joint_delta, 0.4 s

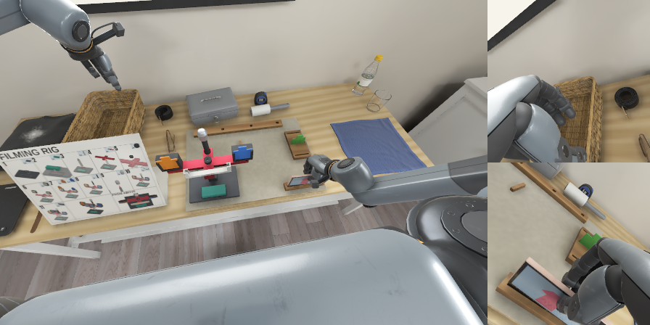R joints 62 98 -125 129 -19 -35 119, 387 -311 95, -2 1 -100, 100 -1 -2, 3, tips 17 35 123, 24 54 124, 6 53 124, -13 41 62. L joints 89 70 -83 76 -108 68 -120, 689 299 359, 0 0 -100, -87 -50 0, 40, tips 17 -18 123, 26 -75 124, 6 -75 125, -13 -40 67. Torso joints 720. Base. Head -10 58. Camera 118 -12 700, 52 -9 -85, -17 -98 0

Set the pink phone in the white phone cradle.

R503504500503505501494497t504529487i499483492m500484491r500500497 L500501500501500500500499t500500500i500500500m500499500r500499500 B500500500 E500499
